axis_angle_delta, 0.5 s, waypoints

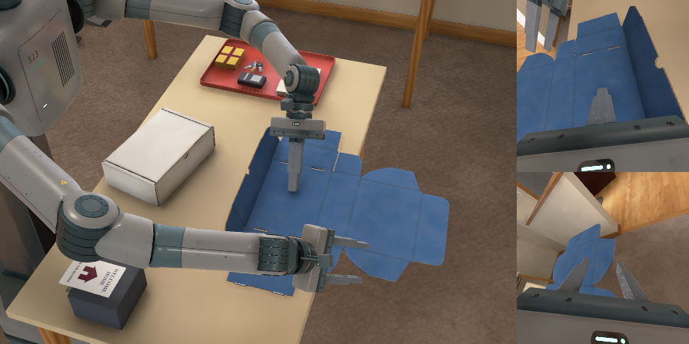R 917 -170 27, 60 57 -56, 1 -71 -71, 64. L 720 18 20, 12 -64 -76, -99 -4 -12, 0. Base. Camera 967 -1016 1106, -22 68 -70, 95 30 -1

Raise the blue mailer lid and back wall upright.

right position: 3.1 2.8 -1.9; rotation: 0.55 -0.75 0.35 0.2
left position: -0.1 0.0 -1.0; rotation: 0.84 0.54 -0.02 0.7; gripper: 0.0
base: 0.0 0.0 0.0
